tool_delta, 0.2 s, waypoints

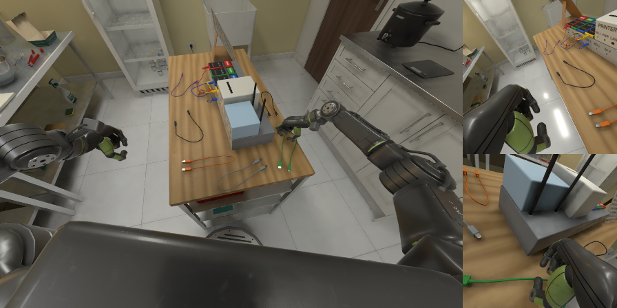R 248 565 457, -13 98 -14, -76 -1 66, 10, tips 17 29 106, 18 64 108, 6 43 74, -10 40 66, -21 39 60. L -334 408 280, 24 97 8, 32 0 -95, 10, tips 17 -29 106, 18 -65 107, 6 -43 74, -10 -40 67, -21 -39 60. Base. Head 7 57. Camera 603, 0 84 55, 100 0 0

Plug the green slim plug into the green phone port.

R497498510500499500501t500500500i500500500m500500500r500500500l500500500 L500501499500500500501t500500500i499500500m500500500r500500500l500500499 B500500500
